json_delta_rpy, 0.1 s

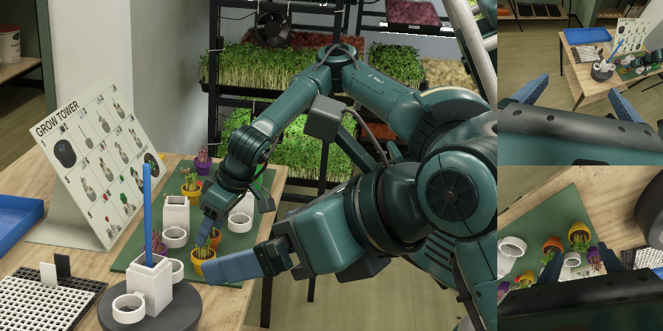R 439 -320 105, 32 -15 -93, 43 91 0, 64. L 384 271 439, 63 -54 -56, -66 -75 0, 110. Base. Camera 424 759 737, -5 -91 -41, -100 3 4

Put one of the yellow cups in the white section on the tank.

{"right": {"position": {"x": 1.3, "y": -0.5, "z": -7.0}}}
